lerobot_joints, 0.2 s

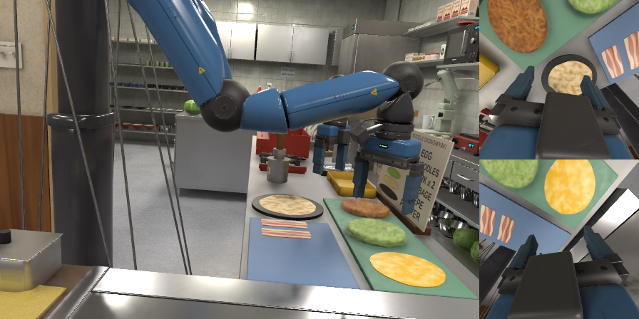R joints -7 27 81 2 -107 -40, 590 -148 164, 1 4 -100, 74 -67 -2, 94. L joints -3 15 96 0 -111 -38, 520 191 143, 0 0 -100, -66 -75 0, 94. Torso joints 785. Base. Camera 401 -892 373, -13 97 -21, 99 14 7
{"right_j1.pos": -6.6, "right_j2.pos": 27.2, "right_j3.pos": 80.9, "right_j4.pos": 2.3, "right_j5.pos": -107.5, "right_j6.pos": -40.5, "right_grip.pos": 100, "left_j1.pos": -3.2, "left_j2.pos": 15.0, "left_j3.pos": 95.8, "left_j4.pos": 0.0, "left_j5.pos": -110.7, "left_j6.pos": -38.2, "left_grip.pos": 100, "t1.pos": 785.0, "forward.pos": 0.0, "left.pos": 0.0, "turn_left.pos": 0.0}

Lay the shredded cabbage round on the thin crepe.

{"right_j1.pos": -6.6, "right_j2.pos": 27.3, "right_j3.pos": 81.3, "right_j4.pos": 2.3, "right_j5.pos": -108.1, "right_j6.pos": -40.4, "right_grip.pos": 100, "left_j1.pos": -3.2, "left_j2.pos": 15.3, "left_j3.pos": 96.0, "left_j4.pos": 0.0, "left_j5.pos": -111.2, "left_j6.pos": -38.1, "left_grip.pos": 100, "t1.pos": 758.4, "forward.pos": -0.2, "left.pos": 0.0, "turn_left.pos": 0.0}
